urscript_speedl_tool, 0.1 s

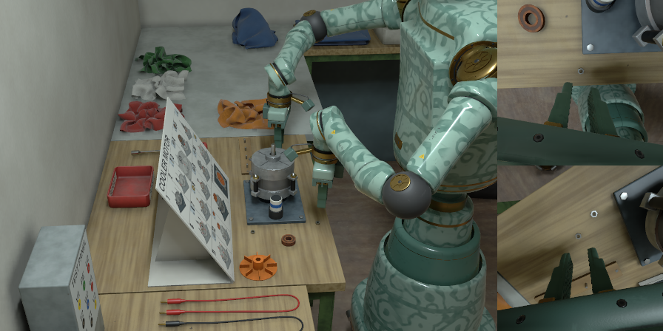R 80 863 1499, 1 100 -1, -21 -1 -98, 22. L 175 868 1222, -1 100 1, 21 -1 98, 22. Base. Camera 946, 0 53 85, 100 1 0

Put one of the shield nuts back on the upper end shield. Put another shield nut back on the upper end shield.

speedl(in_tool([0.003, -0.004, 0.104, 0.00, 0.00, 0.00]), a=5) # right
rq_move(205) # right
speedl(in_tool([0.000, 0.003, 0.096, 0.00, 0.00, 0.00]), a=5) # left
rq_move(204) # left
set_base([0.000, 0.000, 0.00])
